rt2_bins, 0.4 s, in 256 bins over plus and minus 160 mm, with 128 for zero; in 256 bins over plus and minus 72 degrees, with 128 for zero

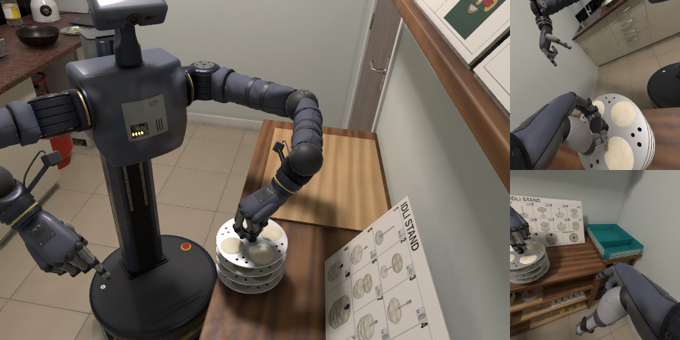R 482 -287 1022, -4 45 -89, 100 8 0, 64, tips 17 -7 125, 15 99 126, 6 44 74, -10 40 66, -21 37 55. L 554 58 962, 1 -1 -100, 29 96 0, 23, tips 21 -28 123, 24 -67 125, 6 -65 124, -10 -43 56, -22 -42 51. Base. Camera 1060 -374 1617, -62 52 -58, 61 79 5

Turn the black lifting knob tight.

0 128 128 128 128 128 128 87 128 128 128 128 128 128 128 128 128 128 128 128 128 128 128 128 128 133 129 128 132 181 136 157 140 130 111 133 128 114 133 128 128 128 128 128 128 128 128 128
